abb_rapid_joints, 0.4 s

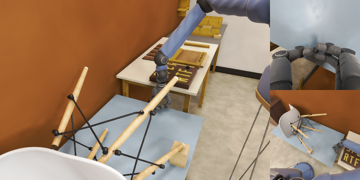R joints 75 81 -121 104 -45 -12 109, 447 -650 26, 0 0 -100, 100 -2 0, 4, tips 0 -16 158, 15 10 160, -15 11 160. Torso joints 754. Base. Camera 686 528 889, -5 -86 -51, -100 6 0
MoveAbsJ [74.7,81.3,-121.4,103.9,-44.8,-12.4,109.1], vmax, fine, tool0;
g_MoveTo 4.1;
Set_thumb [0.0,-16.0,158.4];
Set_index [15.2,10.4,159.8];
Set_middle [-15.2,10.8,159.7];
Set_torso [754.4];
Set_base [0.0,0.0,0.0];

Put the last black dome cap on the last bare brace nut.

MoveAbsJ [76.3,83.1,-119.6,106.5,-48.1,-13.3,109.8], vmax, fine, tool0;
g_MoveTo 0.0;
Set_thumb [0.0,-13.8,157.4];
Set_index [15.2,8.7,159.2];
Set_middle [-15.2,9.0,159.1];
